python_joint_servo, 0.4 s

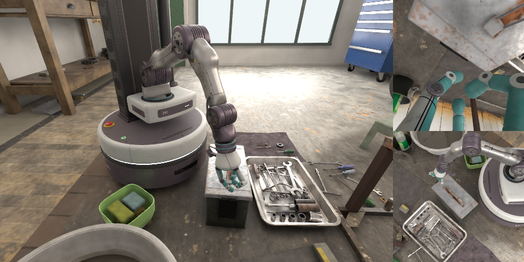R joints 6 57 92 15 -59, 532 -54 209, 28 -3 -96, 58 80 14, 8, tips 0 0 123, 14 8 91, -14 8 91. Torso joints 19. Camera 796 -430 656, -65 58 -48, 67 74 -1
arm.servo_j([0.113, 0.998, 1.598, 0.259, -1.037])
arm.gripper.move(0.008)
arm.move_thumb(0.000, 0.000, 0.123)
arm.move_index(0.014, 0.008, 0.091)
arm.move_middle(-0.014, 0.008, 0.091)
torso.move(0.019)

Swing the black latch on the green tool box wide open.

arm.servo_j([0.122, 1.029, 1.524, 0.328, -1.121])
